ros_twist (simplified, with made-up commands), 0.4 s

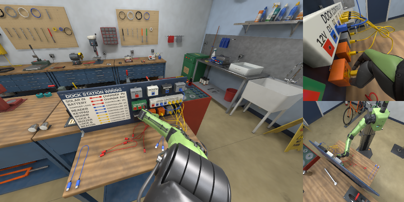R 422 -663 97, 50 -50 -71, -83 -50 -24, 12, tips 11 29 123, 15 70 125, 7 43 68, -10 40 62. Base. Head -60 36. Camera 94 -76 750, 41 -70 -58, -86 -50 0

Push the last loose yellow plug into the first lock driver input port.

twist: {linear: {x: 0.000, y: 0.000, z: 0.000}, angular: {x: 0.00, y: 0.00, z: 0.00}}
gripper: {position: 0.016}
thumb: {thumb_x: 0.007, thumb_y: -0.006, thumb_z: 0.001}
index: {index_x: 0.000, index_y: -0.005, index_z: 0.000}
middle: {middle_x: -0.001, middle_y: -0.001, middle_z: 0.006}
ring: {ring_x: 0.000, ring_y: 0.003, ring_z: 0.014}
cmd_vel: {linear: {x: 0.000, y: 0.000}, angular: {z: 0.000}}
head: {pan: 0.00, tilt: 0.00}
